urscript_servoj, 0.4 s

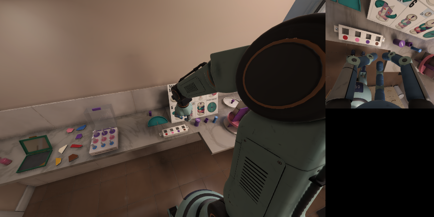R joints -3 10 118 -24 39 122, 448 -43 182, 18 -24 -95, -23 -95 20, 14, tips 0 -15 147, 13 7 146, -13 8 147. Torso joints 319. Base. Head -14 44. Camera 48 190 685, 70 -17 -70, -24 -97 0
servoj([-0.0445, 0.1833, 2.0676, -0.4145, 0.6830, 2.1319])
rq_move(229)
set_thumb([0.000, -0.015, 0.147])
set_index([0.013, 0.007, 0.146])
set_middle([-0.013, 0.008, 0.147])
set_torso([0.319])
set_base([0.000, 0.000, 0.0000])
set_head([-0.2409, 0.7689])

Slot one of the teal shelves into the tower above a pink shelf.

servoj([-0.2486, 0.4316, 1.7333, -0.3967, 0.9238, 2.5969])
set_thumb([0.000, -0.016, 0.147])
set_index([0.014, 0.007, 0.147])
set_middle([-0.013, 0.007, 0.147])
